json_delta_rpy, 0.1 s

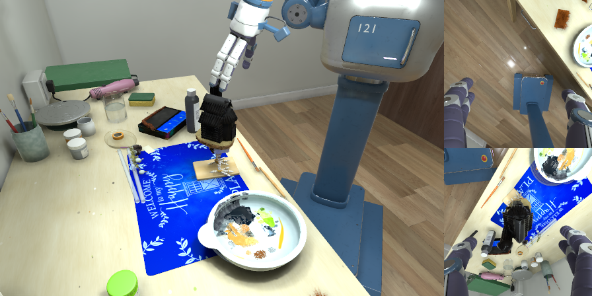R 470 -279 296, -1 -28 -96, 100 -5 1, 124, tips 0 -71 146, 12 70 147, -12 70 146. L 547 225 362, 0 0 -100, 0 -100 0, 126, tips 0 75 145, 12 -74 147, -12 -74 147. Camera 1050 -40 521, -75 -35 -56, -42 91 1

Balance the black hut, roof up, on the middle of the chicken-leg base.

{"right": {"position": {"x": 0.1, "y": 0.8, "z": 2.8}}}
